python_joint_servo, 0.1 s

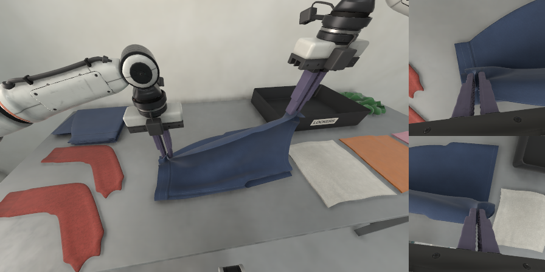R joints 115 53 -88 93 105 -108 38, 463 -296 232, 5 1 -100, 8 -100 -1, 5. L joints 92 26 -80 100 91 -100 79, 446 82 105, 5 0 -100, 8 -100 0, 9. Torso joints 267. Base. Head -6 43. Camera 153 -8 441, 73 -7 -68, -10 -100 0
right.servo_j([2.005, 0.921, -1.531, 1.619, 1.835, -1.890, 0.669])
right.gripper.move(0.005)
left.servo_j([1.614, 0.460, -1.393, 1.754, 1.597, -1.744, 1.372])
left.gripper.move(0.009)
torso.move(0.267)
base.move(0.000, 0.000, 0.000)
head.move(-0.100, 0.750)

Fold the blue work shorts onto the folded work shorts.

right.servo_j([1.996, 0.916, -1.534, 1.611, 1.825, -1.883, 0.662])
right.gripper.move(0.007)
left.servo_j([1.611, 0.459, -1.394, 1.748, 1.597, -1.745, 1.366])
left.gripper.move(0.005)
